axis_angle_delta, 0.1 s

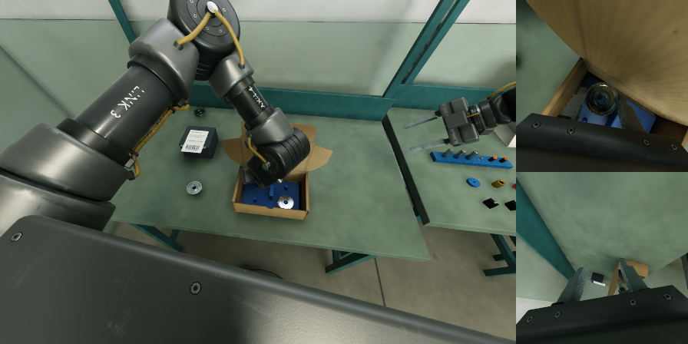R 614 -336 211, 11 64 -76, -86 -32 -39, 61. L 462 97 75, 42 21 -88, 44 -90 -1, 54. Base. Camera 120 16 610, 55 13 -82, 23 -97 0

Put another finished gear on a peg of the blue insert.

left position: 0.0 0.0 -2.0; rotation: -0.48 -0.85 -0.22 0.1; gripper: 4.4
base: 0.0 0.0 0.0
